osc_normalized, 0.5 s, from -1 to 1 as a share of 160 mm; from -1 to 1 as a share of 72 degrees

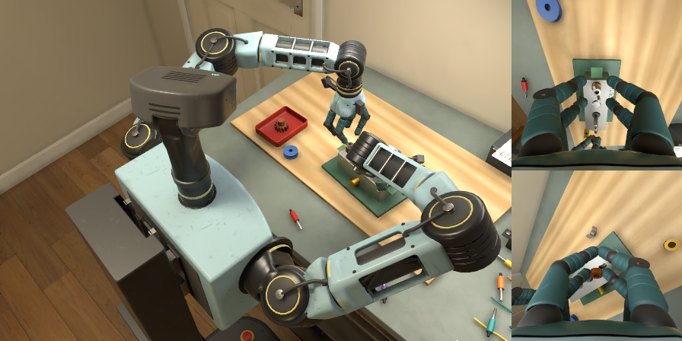R 520 -84 122, 59 9 -80, -59 -63 -51, 0, tips 19 -4 131, 19 9 130, -19 15 131, -19 -17 131. L 531 81 135, 0 0 -100, 100 -8 0, 27, tips 19 21 131, 19 -22 131, -19 -22 131, -19 22 131. Base. Camera -168 -531 1033, 37 56 -75, 77 -63 -9

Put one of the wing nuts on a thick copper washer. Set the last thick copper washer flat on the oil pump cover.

[-0.001, -0.016, -0.032, 0.150, 0.187, -0.160, 1.00, 0.000, 0.000, 0.000, 0.000, 0.000, 0.000, 0.000, 0.000, 0.000, 0.000, 0.000, 0.000, 0.000, 0.000, 0.000, 0.000, 0.000, 0.000, 0.52, 0.000, 0.000, 0.000, 0.000, 0.000, 0.000, 0.000, 0.000, 0.000, 0.000, 0.000, 0.000, 0.000, 0.000, 0.000]
